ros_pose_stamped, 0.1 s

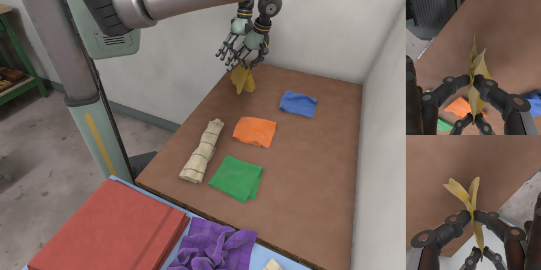R 518 -114 957, -14 15 -98, -99 6 15, 0, tips 0 -12 145, 23 87 142, 0 6 146, -23 78 145. L 518 -19 956, -15 -15 -98, 99 -6 -14, 1, tips 0 7 145, 23 -84 143, 0 -11 146, -23 -78 145. Base. Camera 87 -892 1429, 21 68 -70, 95 -31 -2
right_pose: {position: {x: 0.5176, y: -0.1138, z: 0.9567}, orientation: {x: -0.677, y: 0.728, z: 0.103, w: 0.002}}
right_gripper: {position: 0.0000}
right_thumb: {thumb_x: 0.0000, thumb_y: -0.0120, thumb_z: 0.1446}
right_index: {index_x: 0.0230, index_y: 0.0867, index_z: 0.1416}
right_middle: {middle_x: 0.0000, middle_y: 0.0058, middle_z: 0.1461}
right_ring: {ring_x: -0.0230, ring_y: 0.0777, ring_z: 0.1453}
left_pose: {position: {x: 0.5175, y: -0.0188, z: 0.9561}, orientation: {x: 0.721, y: 0.685, z: -0.106, w: 0.004}}
left_gripper: {position: 0.0007}
left_thumb: {thumb_x: 0.0000, thumb_y: 0.0073, thumb_z: 0.1450}
left_index: {index_x: 0.0230, index_y: -0.0840, index_z: 0.1431}
left_middle: {middle_x: 0.0000, middle_y: -0.0112, middle_z: 0.1462}
left_ring: {ring_x: -0.0230, ring_y: -0.0776, ring_z: 0.1448}
base: {forward: 0.0000, left: 0.0000, turn_left: 0.000}

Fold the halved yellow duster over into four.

right_pose: {position: {x: 0.5108, y: -0.1226, z: 0.9568}, orientation: {x: -0.710, y: 0.696, z: 0.106, w: -0.009}}
right_thumb: {thumb_x: 0.0000, thumb_y: 0.0028, thumb_z: 0.1378}
right_index: {index_x: 0.0230, index_y: 0.0882, index_z: 0.1407}
right_middle: {middle_x: 0.0000, middle_y: -0.0154, middle_z: 0.1349}
right_ring: {ring_x: -0.0230, ring_y: 0.0776, ring_z: 0.1454}
left_pose: {position: {x: 0.5018, y: -0.0258, z: 0.9564}, orientation: {x: 0.685, y: 0.720, z: -0.109, w: 0.003}}
left_gripper: {position: 0.0000}
left_thumb: {thumb_x: 0.0000, thumb_y: -0.0077, thumb_z: 0.1376}
left_index: {index_x: 0.0230, index_y: -0.0889, index_z: 0.1394}
left_middle: {middle_x: 0.0000, middle_y: 0.0098, middle_z: 0.1361}
left_ring: {ring_x: -0.0230, ring_y: -0.0781, ring_z: 0.1447}
base: {forward: 0.0001, left: 0.0000, turn_left: 0.000}
